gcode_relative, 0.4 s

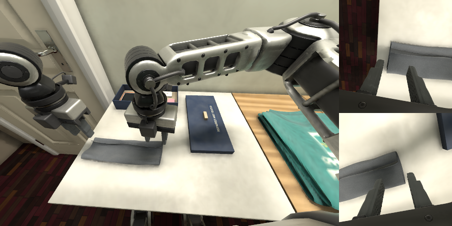R 301 12 88, 0 0 -100, -27 -96 0, 40. L 349 239 88, 0 -1 -100, -27 -96 0, 39. Base. Head -6 46. Camera 120 -8 381, 69 -7 -72, -11 -99 0

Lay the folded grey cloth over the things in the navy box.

T1 G91 G1 X-3.9 Y1.5 Z0.0 A0.0 B0.4 C3.4 S42.6
T2 G91 G1 X-4.2 Y2.0 Z0.1 A0.0 B0.3 C3.9 S42.4
